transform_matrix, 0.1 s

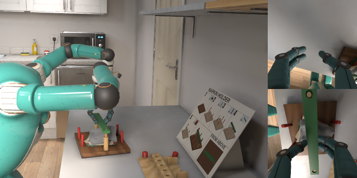R 407 -33 115, 1 3 -100, 99 10 1, 24, tips 0 -20 145, 12 21 146, -12 21 146. L 471 290 144, -1 0 -100, 26 -97 -1, 34, tips 0 26 146, 12 -25 147, -12 -25 146. Base. Camera 295 -1336 559, 19 96 -22, 98 -19 3
right matrix: -0.100 0.995 0.011 0.407 0.995 0.100 0.027 -0.033 0.026 0.014 -1.000 0.115; gripper: 0.024; thumb: 0.000 -0.020 0.145; index: 0.012 0.021 0.146; middle: -0.012 0.021 0.146
left matrix: 0.966 0.260 -0.009 0.471 0.260 -0.966 0.003 0.290 -0.008 -0.005 -1.000 0.144; gripper: 0.034; thumb: 0.000 0.026 0.146; index: 0.012 -0.025 0.147; middle: -0.012 -0.025 0.146
base: 0.000 0.000 0.000

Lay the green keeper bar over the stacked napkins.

right matrix: -0.100 0.995 0.012 0.407 0.995 0.100 0.028 -0.033 0.026 0.014 -1.000 0.112; gripper: 0.010; thumb: 0.000 -0.002 0.138; index: 0.012 0.006 0.141; middle: -0.012 0.007 0.141
left thumb: 0.000 0.026 0.145
